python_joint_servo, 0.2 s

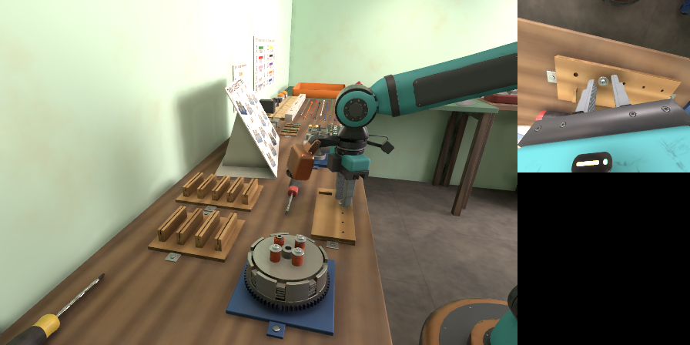R joints -6 -7 115 0 72 -26, 570 54 25, 0 0 -100, -53 85 0, 28. Camera 532 744 371, 32 -86 -39, -93 -36 1
arm.servo_j([-0.105, -0.117, 2.004, 0.000, 1.257, -0.457])
arm.gripper.move(0.028)

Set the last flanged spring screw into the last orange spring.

arm.servo_j([-0.104, -0.115, 2.013, 0.000, 1.245, -0.465])
